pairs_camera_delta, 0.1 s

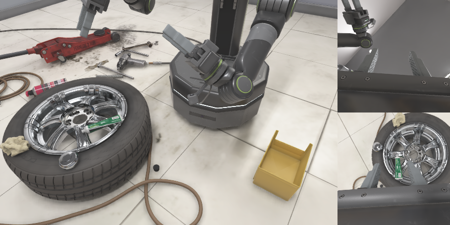R -263 -253 663, -45 81 38, -44 -57 69, 55. L 0 -183 502, -79 -59 -17, 4 23 -97, 64. Camera 868, -4 -73 -68

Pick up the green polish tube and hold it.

R: position x=+1 y=+1 z=+0 | L: position x=+0 y=+1 z=+1
